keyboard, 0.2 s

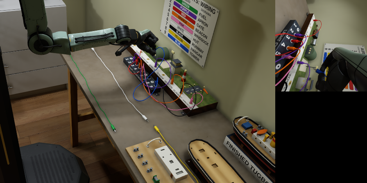R 173 752 1337, 81 59 3, 3 -9 100, 0, tips 22 44 127, 25 67 130, 8 54 76, -13 51 67. Base. Camera 916, 6 60 79, 99 -10 0

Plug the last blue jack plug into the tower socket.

> d31 f7 s8 q4 l4
